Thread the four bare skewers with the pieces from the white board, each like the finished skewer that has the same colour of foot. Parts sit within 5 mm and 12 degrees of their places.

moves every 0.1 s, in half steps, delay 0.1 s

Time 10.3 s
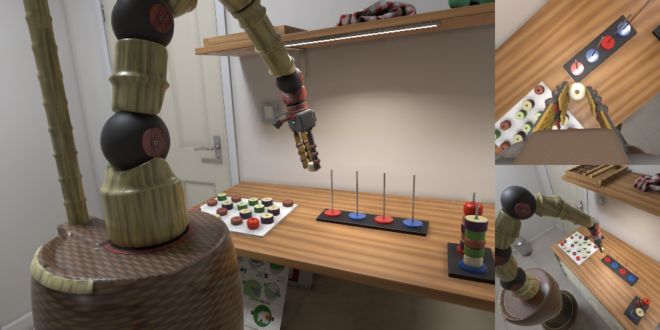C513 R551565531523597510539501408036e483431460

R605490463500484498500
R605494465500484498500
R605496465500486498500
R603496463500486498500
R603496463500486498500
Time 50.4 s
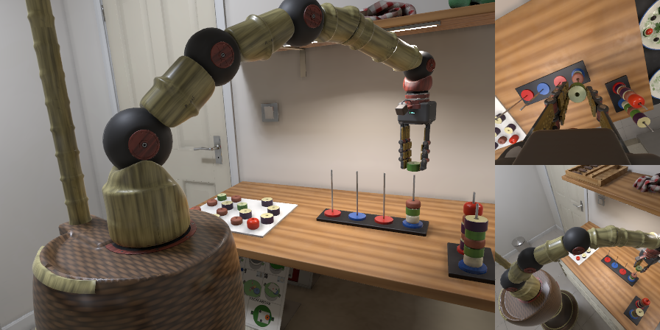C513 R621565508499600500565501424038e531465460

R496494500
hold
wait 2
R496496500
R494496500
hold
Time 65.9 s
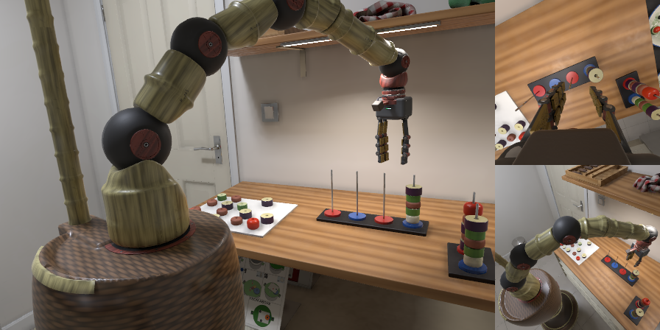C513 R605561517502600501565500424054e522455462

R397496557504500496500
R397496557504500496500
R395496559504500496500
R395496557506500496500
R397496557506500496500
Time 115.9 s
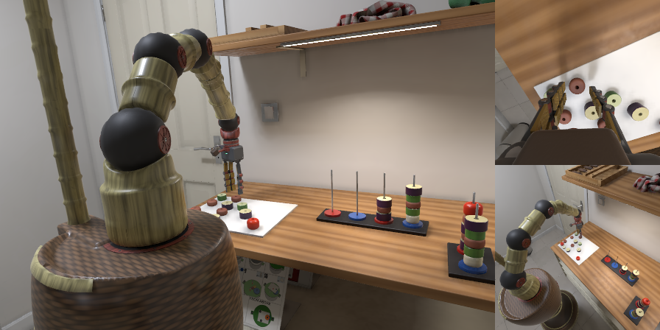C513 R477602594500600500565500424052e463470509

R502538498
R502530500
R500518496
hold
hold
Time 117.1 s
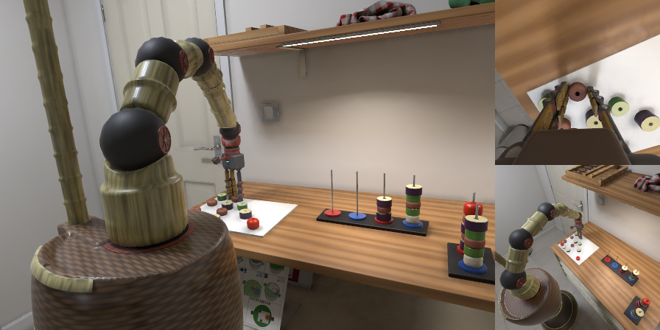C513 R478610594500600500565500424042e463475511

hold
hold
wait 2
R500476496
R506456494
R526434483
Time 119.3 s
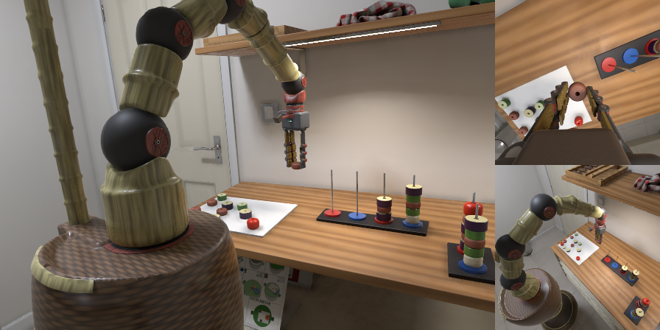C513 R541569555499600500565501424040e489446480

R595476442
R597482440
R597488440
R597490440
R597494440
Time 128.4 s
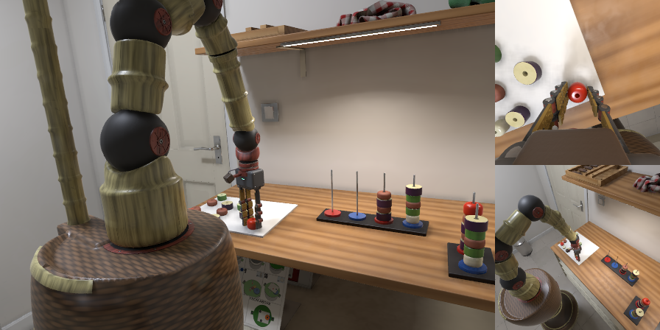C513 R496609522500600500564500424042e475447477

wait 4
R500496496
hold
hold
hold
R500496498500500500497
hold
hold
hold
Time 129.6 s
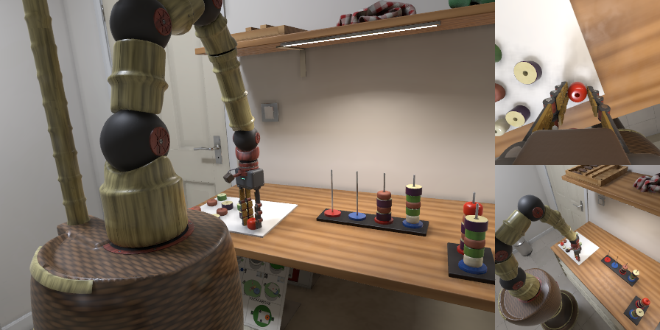C513 R496609522500600500564500424042e475447477

hold
hold
R502478496
R506460496
R528438497
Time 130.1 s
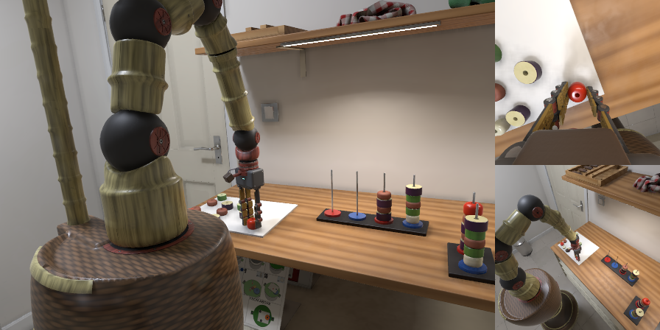C513 R496608522500600499564500424039e475446476

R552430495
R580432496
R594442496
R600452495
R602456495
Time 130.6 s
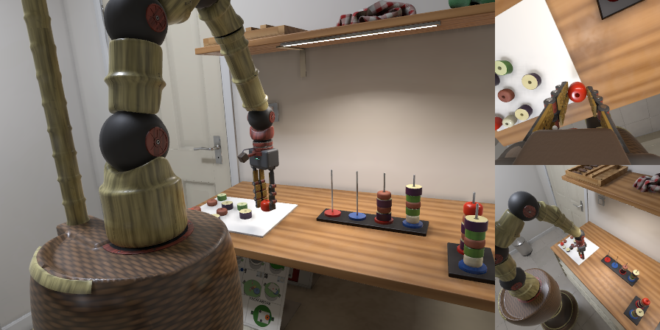C513 R511592521499600500564500424039e478438467

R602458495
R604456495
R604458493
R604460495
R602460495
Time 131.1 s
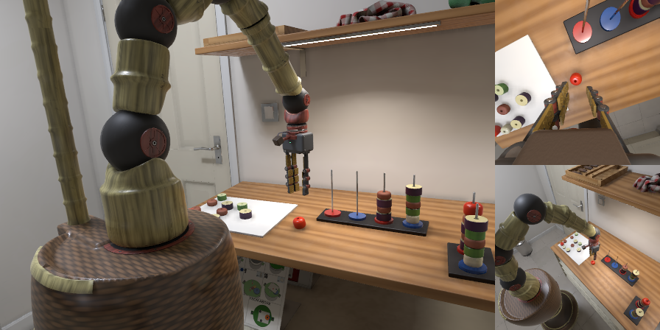C513 R538581520499600500565501424039e489438463

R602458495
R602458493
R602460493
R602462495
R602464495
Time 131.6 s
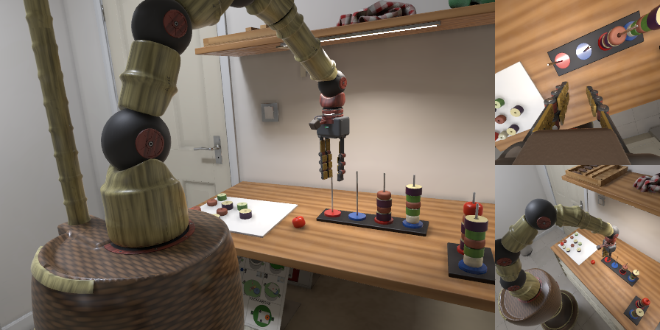C513 R565572519499600500564501424039e500442462

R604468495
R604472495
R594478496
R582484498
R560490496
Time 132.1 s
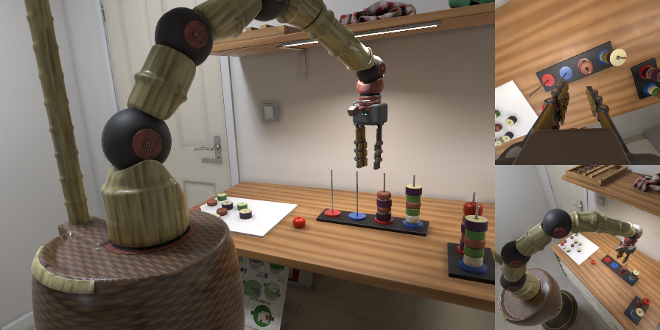C513 R592564518499600500565501424039e514450463

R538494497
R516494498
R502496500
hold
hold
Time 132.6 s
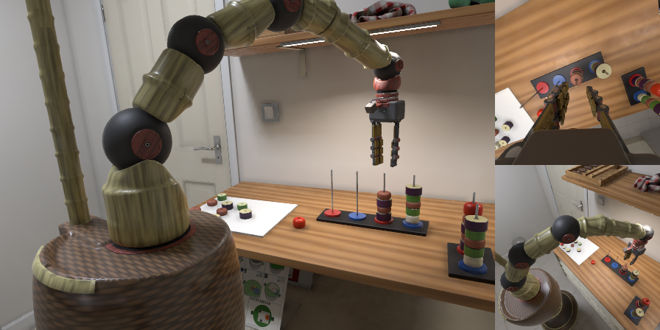C513 R602564518499600500564500424039e520455463

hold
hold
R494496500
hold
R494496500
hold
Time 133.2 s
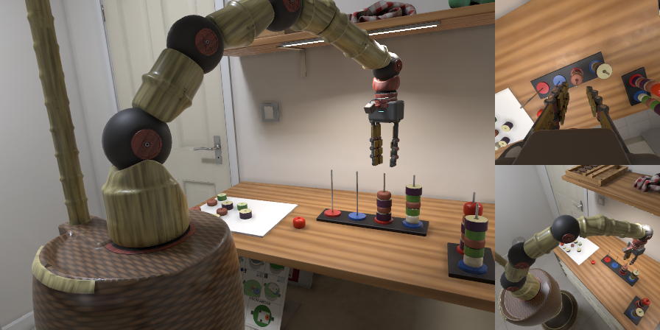C513 R602564518500600500565500424039e520455463

hold
hold
R480496501500500498511
R458496501
R428498504
R408500504
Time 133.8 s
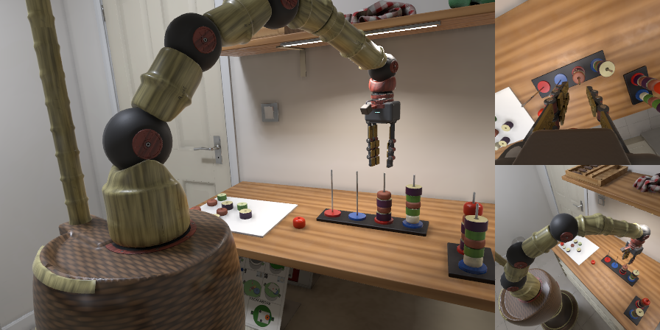C513 R598564518500600500565500424040e517453463

R394508505
R392514505
R394522505500500502500
R398530505
R400540505
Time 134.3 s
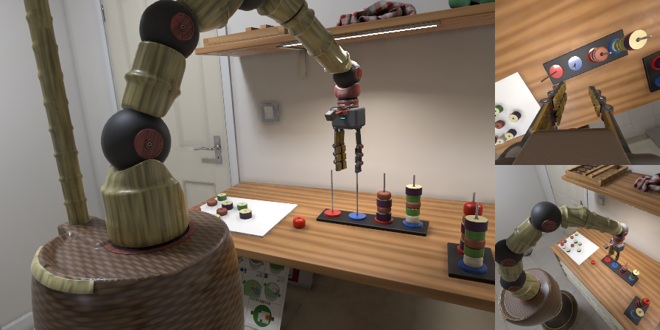C513 R572567520501600500564499424050e503442462

R402546504
R406554504
R412560502
R418566502
R424568502
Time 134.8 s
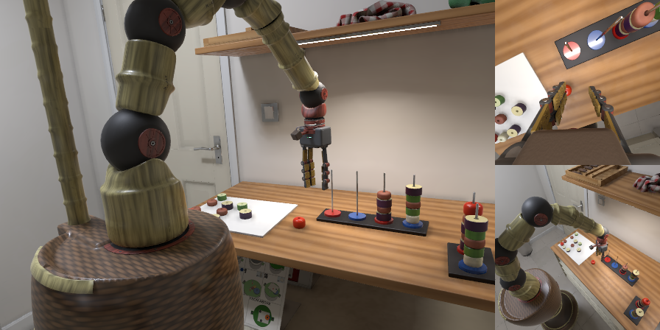C513 R547581522501600500564499424050e493441465

R440570502
R458566499
R480554499
R494536496
R500516498
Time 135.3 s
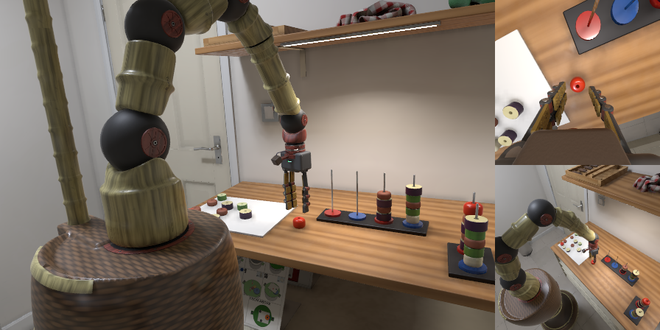C513 R533599523500600499564499424050e492447472

R500502496
hold
hold
hold
hold
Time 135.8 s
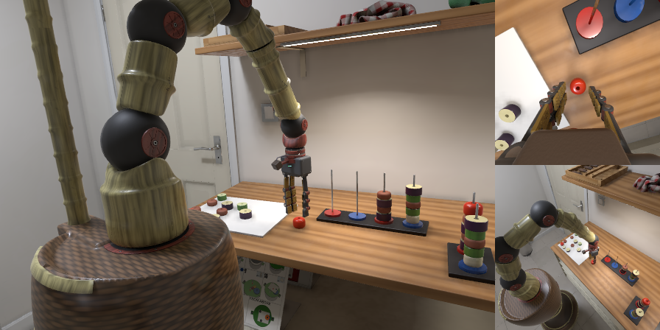C513 R534602523500600500564500424050e493449473

R502498496
R504496496
hold
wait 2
R500514498
R500530496502500500493
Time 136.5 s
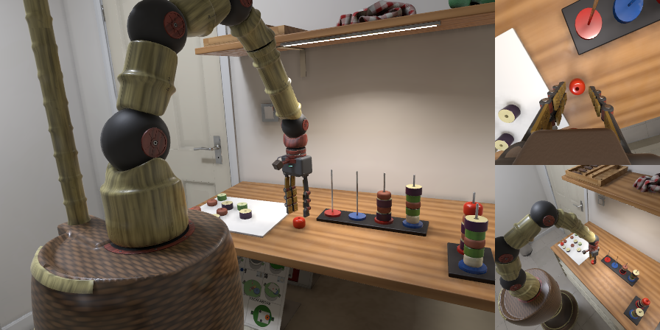C513 R534602523500600500564500424050e493449472

R500536496
R500528498
R500514498
hold
hold
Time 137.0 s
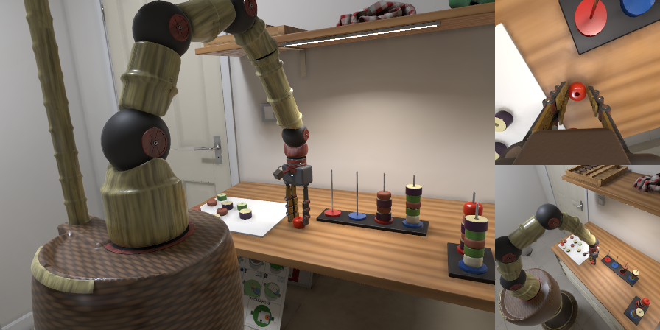C513 R534609523500600500564500424043e496454475

hold
R500498498
hold
hold
hold
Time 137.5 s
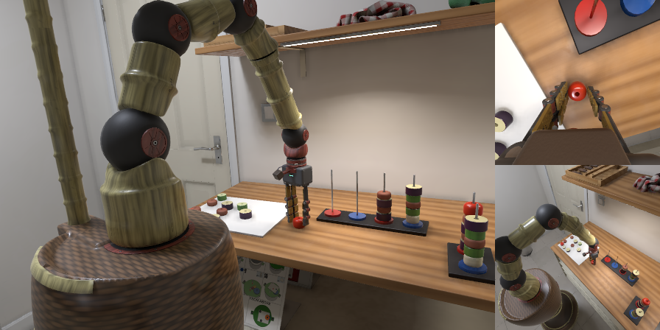C513 R534609523500600500564500424043e496454475

R500496496500500500497
hold
hold
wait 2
R500498498500500500497
hold
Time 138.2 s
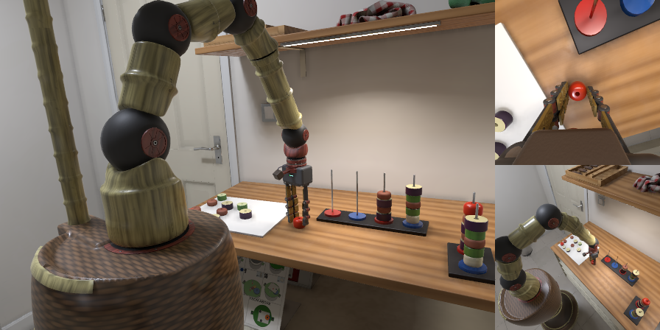C513 R534609523500600500564500424040e496453475

R500498498500500500490
hold
hold
R500478498500500500510
R504458498
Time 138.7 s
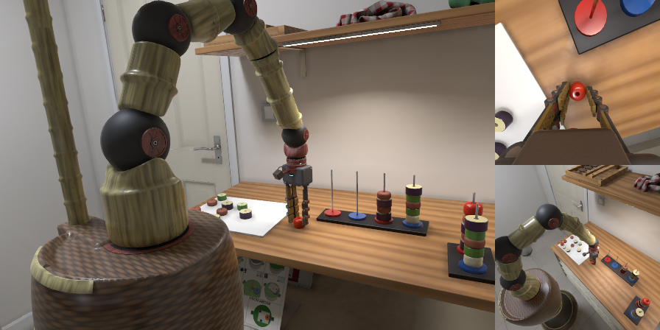C513 R534609523500600500564500424037e496454475

R524430497
R544416493
R566414492
R580420494500500500496
R586426494
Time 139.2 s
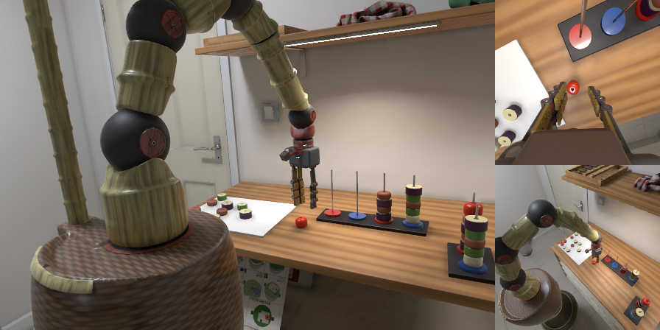C513 R542593522500600500564500424048e494445468

R588428494
R590430492
R592432492
R594438492
R596444494
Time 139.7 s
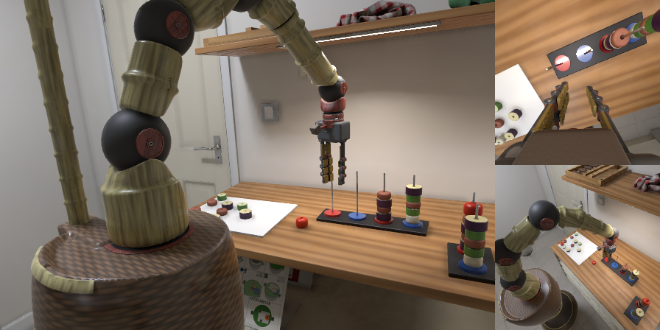C513 R566574521500600500565500424039e501443463

R600452493
R602458493
R596470494
R584480492
R562488494
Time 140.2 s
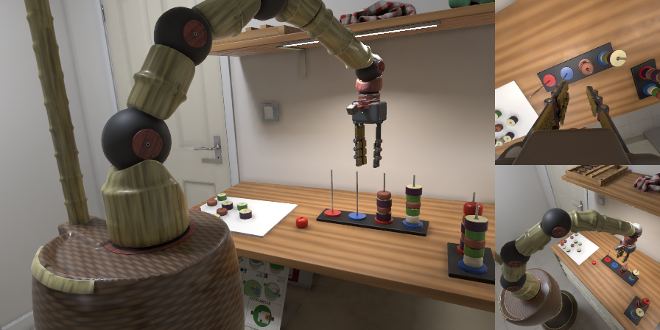C513 R592563519499600500565501424039e514450463

R540492497
R516494498
R502496498
hold
hold
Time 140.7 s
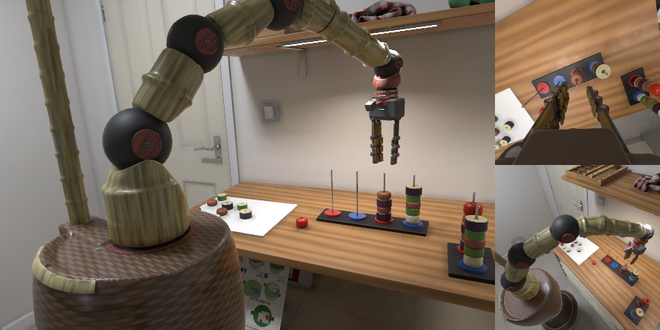C513 R602562518500600500565500424039e519455463

hold
hold
R494496500
R492496502
hold
hold
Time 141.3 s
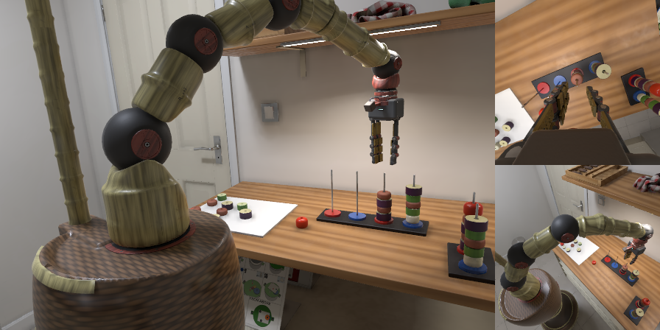C513 R602562518500600500564500424039e519455463

R498496498
hold
R488496498500500500511
R472498501
R448500501
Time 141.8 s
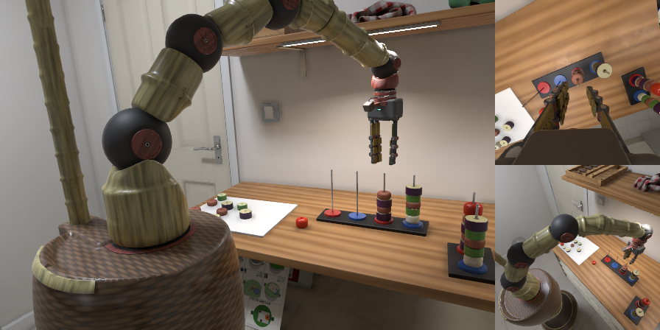C513 R601562518500600500564500424039e519454463

R422504504
R404512504
R398522505
R400532505
R404540504
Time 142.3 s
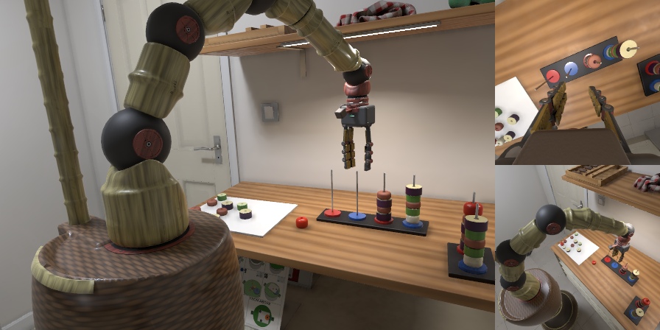C513 R579566520501600500565500424050e508446462

R406544504
R408548502
R408550502
R410554502
R414556502
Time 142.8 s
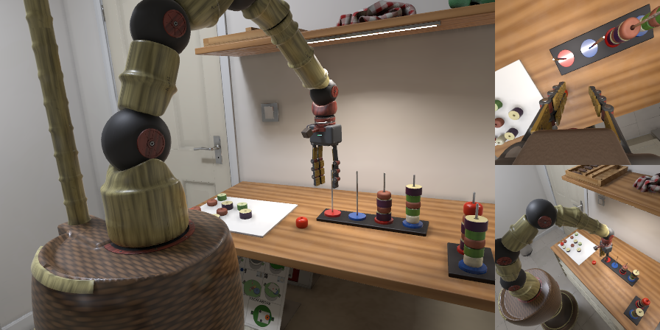C513 R555580522501600500564499424050e498442464

R418562502
R430564502
R446562501
R466554499
R484540498
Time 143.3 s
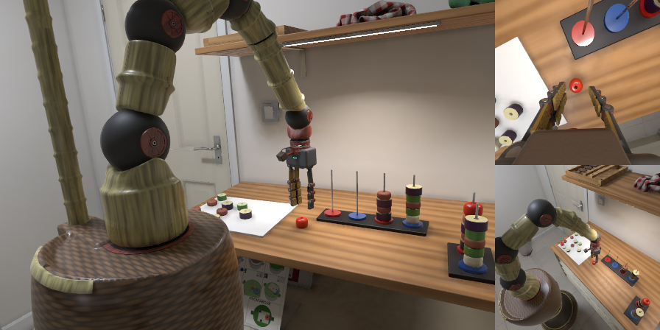C513 R537597523501600500565499424050e493446470

R496524496
hold
R500498496
hold
hold
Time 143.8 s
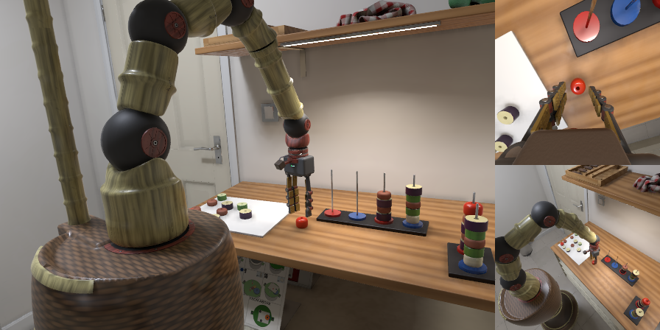C513 R536602523500600500565500424050e494449472

hold
hold
R504496496
hold
hold
hold
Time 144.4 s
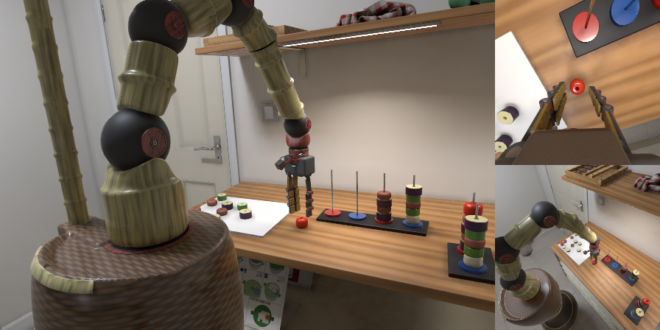C513 R536601523500600500564500424050e494449472

R500508498
R500520496
R500530496
R500534498500500500491
R500530498
R500520496
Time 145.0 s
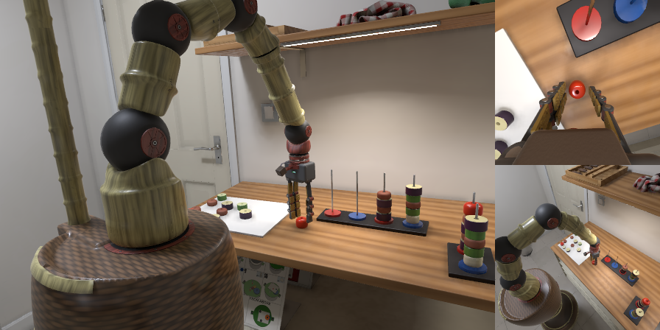C513 R536608523500600500564500424050e496453474

R500508496
hold
R500496498
hold
hold
